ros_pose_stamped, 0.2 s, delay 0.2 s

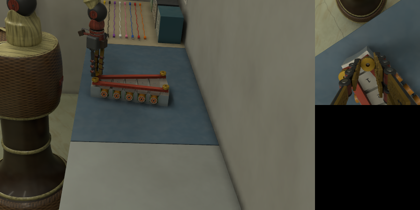R 385 -101 97, -1 0 -100, 38 93 -1, 27. Base. Camera 657 -1738 935, 1 86 -51, 99 4 10
pose: {position: {x: 0.3850, y: -0.1006, z: 0.0966}, orientation: {x: -0.193, y: -0.981, z: 0.002, w: 0.004}}
gripper: {position: 0.0274}
base: {forward: 0.0000, left: 0.0000, turn_left: 0.000}

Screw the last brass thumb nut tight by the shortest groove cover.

pose: {position: {x: 0.3857, y: -0.1009, z: 0.0973}, orientation: {x: -0.606, y: -0.796, z: -0.001, w: 0.002}}
gripper: {position: 0.0193}
base: {forward: 0.0000, left: 0.0002, turn_left: 0.000}
